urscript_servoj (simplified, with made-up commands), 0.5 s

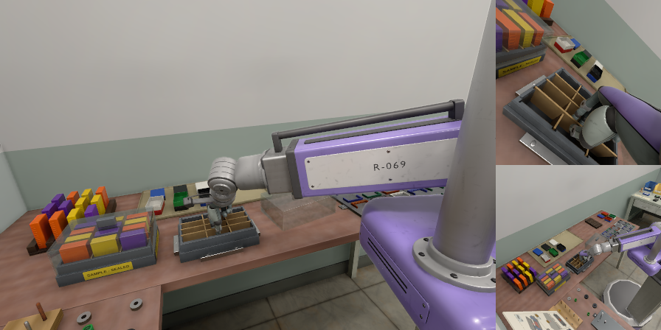R joints -73 79 31 -33 -61 65, 293 532 50, -1 -1 -100, 94 34 -2, 0, tips 15 39 122, 24 54 121, 6 53 123, -8 29 65, -18 30 58. Torso joints 697. Base. Camera -283 418 441, 95 2 -33, 1 -100 -5
servoj([-1.2747, 1.3865, 0.031, -0.5743, -1.0560, 1.1271])
rq_move(255)
set_thumb([0.015, 0.039, 0.122])
set_index([0.024, 0.054, 0.121])
set_middle([0.006, 0.053, 0.123])
set_ring([-0.008, 0.029, 0.065])
set_little([-0.018, 0.030, 0.058])
set_torso([0.697])
set_base([0.000, 0.000, 0.0000])

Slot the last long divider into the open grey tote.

servoj([-1.2746, 1.3841, 0.031, -0.5751, -1.0546, 1.1284])
rq_move(237)
set_thumb([0.015, 0.036, 0.122])
set_index([0.024, 0.057, 0.121])
set_middle([0.006, 0.056, 0.123])
set_ring([-0.008, 0.029, 0.066])
set_little([-0.017, 0.030, 0.058])
